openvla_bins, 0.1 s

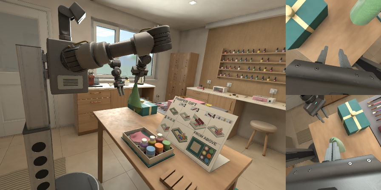R -52 -107 971, -30 66 69, 90 -3 43, 2. L -193 -6 1179, 24 97 7, -42 17 -89, 35. Base. Camera 466, 8 -97 -22

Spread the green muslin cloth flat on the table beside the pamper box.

128 128 128 128 128 128 1 128 128 128 128 128 128 81 128 128 128
